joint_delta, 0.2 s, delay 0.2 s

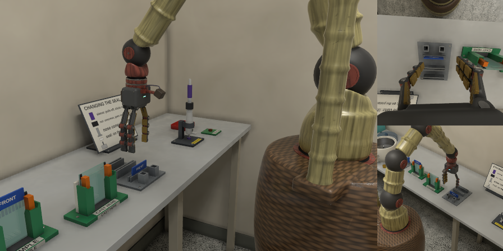R joints -25 17 33 92 0 36 -3, 543 236 939, 3 2 -100, -46 89 0, 92. Torso joints 259. Camera -266 746 1266, 71 -64 -28, -67 -75 1

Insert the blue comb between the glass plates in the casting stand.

R524535522489495448465500
